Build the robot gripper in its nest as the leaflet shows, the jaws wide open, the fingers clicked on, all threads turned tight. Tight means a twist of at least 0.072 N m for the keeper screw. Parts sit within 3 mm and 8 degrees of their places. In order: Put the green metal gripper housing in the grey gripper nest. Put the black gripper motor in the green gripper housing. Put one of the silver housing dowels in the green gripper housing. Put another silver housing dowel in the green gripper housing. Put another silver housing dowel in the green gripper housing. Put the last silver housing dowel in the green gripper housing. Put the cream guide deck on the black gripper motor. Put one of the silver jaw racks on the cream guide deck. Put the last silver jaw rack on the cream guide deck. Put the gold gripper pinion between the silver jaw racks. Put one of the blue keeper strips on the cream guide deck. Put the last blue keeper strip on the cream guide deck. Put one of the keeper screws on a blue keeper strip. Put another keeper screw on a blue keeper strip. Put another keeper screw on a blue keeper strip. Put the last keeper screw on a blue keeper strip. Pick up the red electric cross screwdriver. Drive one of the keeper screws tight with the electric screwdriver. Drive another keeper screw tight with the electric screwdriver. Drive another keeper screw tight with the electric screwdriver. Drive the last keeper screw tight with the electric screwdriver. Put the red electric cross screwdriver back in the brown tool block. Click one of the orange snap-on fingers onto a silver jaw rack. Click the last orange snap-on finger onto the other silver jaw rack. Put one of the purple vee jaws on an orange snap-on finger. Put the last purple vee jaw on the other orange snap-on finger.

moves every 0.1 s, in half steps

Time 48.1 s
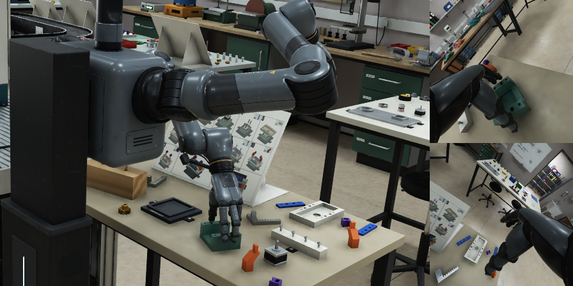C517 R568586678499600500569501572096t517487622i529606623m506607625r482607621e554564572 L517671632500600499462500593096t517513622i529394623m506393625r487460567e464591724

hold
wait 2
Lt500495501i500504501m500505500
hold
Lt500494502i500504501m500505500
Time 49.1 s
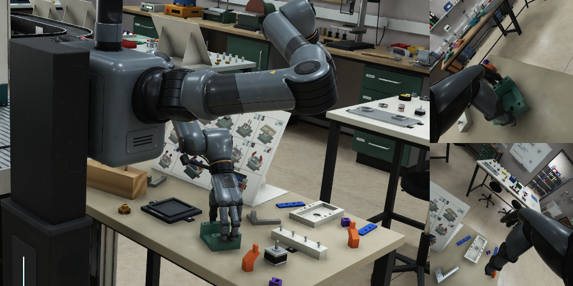C517 R568586678499600500569501572096t517487622i529606623m506607625r482607621e554564572 L517672632500600499462500593086t517505623i528403624m506403624r487460567e464591724

Li500499500m500505500
Lt500494501i500504500m500502500
Lt500482502i499510501m500506500r500500498
Lt501472502i499514502m500511500r500500497
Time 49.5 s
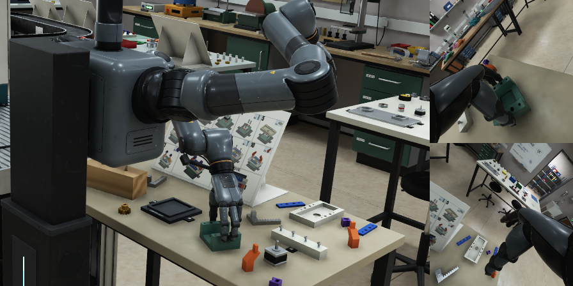C517 R568586678499600500569501572096t517487622i529606623m506607625r482607621e554564572 L517672632500600500462500593083t517504624i528405625m506405624r487460566e464591724

Lt501470501i499514501m500513499
L500498500i499515501m500514499r500500497
L500494498r500500497
L500488500m500514499
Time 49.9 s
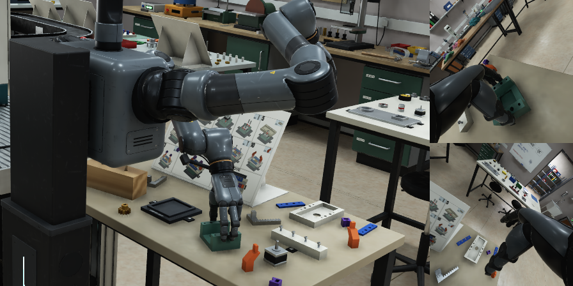C517 R568586678499600500569501572096t517487622i529606623m506607625r482607621e554564572 L517672632500600500462500593081t516503624i528405625m506405624r487460562e464591725

L500482500r500500497
L500484500
L500488498
Lr500499497
